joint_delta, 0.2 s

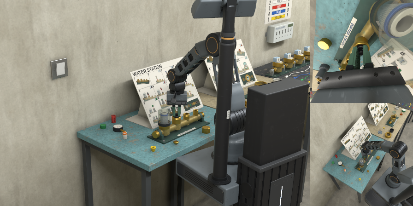R joints -1 10 122 0 48 36, 426 10 100, 0 0 -100, 57 82 0, 12. Torso joints 481. Camera -1162 1212 885, 78 -53 -35, -56 -83 0

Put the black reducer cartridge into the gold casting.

R500500500500501500496
